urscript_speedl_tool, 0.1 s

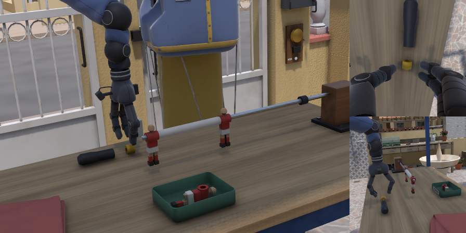R -180 515 1413, 2 100 -2, -45 3 89, 55, tips 0 -39 177, 15 39 178, -15 38 179. Camera 1378, -2 31 95, 100 7 0

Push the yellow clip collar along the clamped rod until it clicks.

speedl(in_tool([-0.002, -0.008, 0.105, -0.02, -0.01, 0.04]), a=5)
rq_move(174)
set_thumb([0.000, 0.000, 0.000])
set_index([0.000, 0.000, 0.000])
set_middle([0.000, 0.000, 0.000])
